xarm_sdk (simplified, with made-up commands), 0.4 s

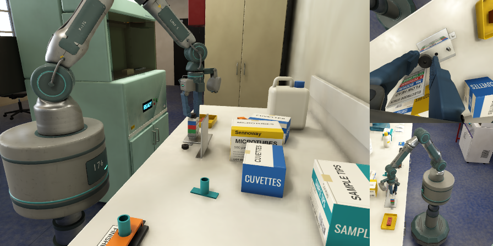R 484 246 119, 0 0 -100, 74 67 0, 28. Camera 626 -776 399, -17 94 -30, 98 18 -1
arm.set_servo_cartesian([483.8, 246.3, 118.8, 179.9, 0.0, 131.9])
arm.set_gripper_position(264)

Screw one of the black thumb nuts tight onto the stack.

arm.set_servo_cartesian([486.1, 232.0, 119.3, 179.8, -0.1, 74.2])
arm.set_gripper_position(180)
